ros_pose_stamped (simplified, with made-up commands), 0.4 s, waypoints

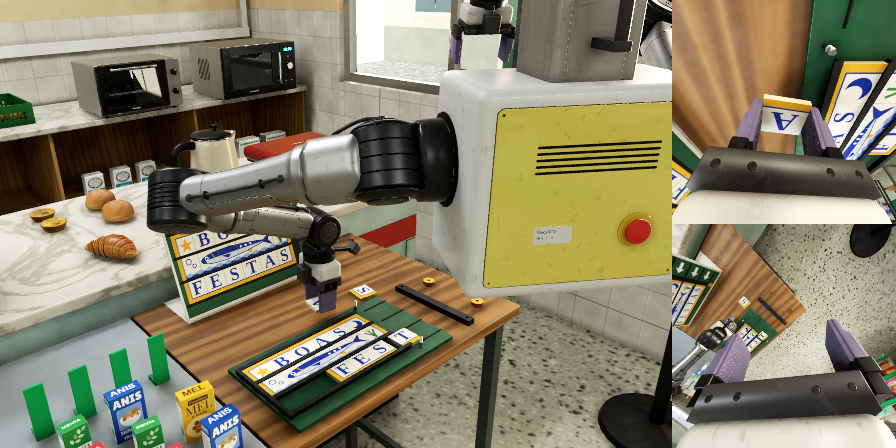R 507 -59 544, 21 0 -98, 0 -100 0, 94. L 384 307 52, 0 0 -100, -91 -41 0, 49. Base. Camera -724 388 697, 92 -10 -39, -12 -99 -2
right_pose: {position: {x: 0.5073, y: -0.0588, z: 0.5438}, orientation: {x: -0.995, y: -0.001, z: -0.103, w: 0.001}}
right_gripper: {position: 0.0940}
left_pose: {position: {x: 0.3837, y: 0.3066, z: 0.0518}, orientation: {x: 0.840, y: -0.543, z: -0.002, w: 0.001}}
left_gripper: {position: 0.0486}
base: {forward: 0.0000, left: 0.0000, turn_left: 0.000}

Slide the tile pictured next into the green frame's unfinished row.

right_pose: {position: {x: 0.5074, y: -0.0593, z: 0.5438}, orientation: {x: -0.995, y: -0.001, z: -0.102, w: -0.001}}
left_pose: {position: {x: 0.3412, y: 0.2008, z: 0.0618}, orientation: {x: 0.607, y: -0.794, z: -0.001, w: -0.001}}
left_gripper: {position: 0.0396}
base: {forward: 0.0000, left: -0.0001, turn_left: 0.000}
